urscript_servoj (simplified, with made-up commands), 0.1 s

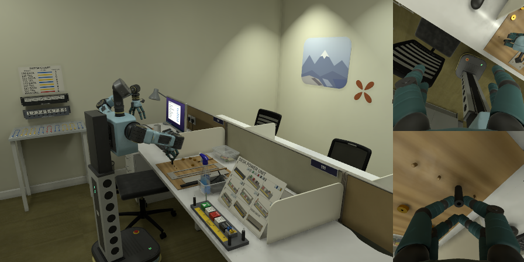R joints 69 7 -89 82 57 -77 -34, 479 71 814, 24 10 -97, -37 93 0, 9, tips 19 -12 130, 19 13 131, -19 5 128, -19 -6 128. L joints 152 83 -114 126 -61 115 -22, 310 323 1126, 0 0 -100, 34 -94 0, 112, tips 19 66 131, 19 -66 131, -19 -66 131, -19 66 131. Torso joints 672. Base. Camera -603 -1815 1672, 55 79 -28, 82 -57 -2
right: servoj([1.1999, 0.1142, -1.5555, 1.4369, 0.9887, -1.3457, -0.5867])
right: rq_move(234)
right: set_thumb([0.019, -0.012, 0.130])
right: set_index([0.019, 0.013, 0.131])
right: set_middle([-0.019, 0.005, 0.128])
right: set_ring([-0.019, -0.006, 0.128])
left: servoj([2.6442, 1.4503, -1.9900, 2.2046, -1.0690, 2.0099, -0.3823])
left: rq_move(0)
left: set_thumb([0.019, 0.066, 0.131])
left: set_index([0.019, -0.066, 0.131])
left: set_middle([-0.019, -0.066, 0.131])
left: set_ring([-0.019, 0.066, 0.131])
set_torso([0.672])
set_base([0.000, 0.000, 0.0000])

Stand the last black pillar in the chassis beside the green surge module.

right: servoj([1.2749, 0.1447, -1.5042, 1.5208, 1.0561, -1.4337, -0.5735])
right: rq_move(255)
right: set_thumb([0.019, 0.001, 0.125])
right: set_index([0.019, -0.008, 0.121])
right: set_middle([-0.019, -0.007, 0.121])
right: set_ring([-0.019, 0.007, 0.121])
left: servoj([2.6438, 1.4517, -1.9905, 2.2065, -1.0699, 2.0093, -0.3820])
set_base([0.000, 0.000, -0.0002])
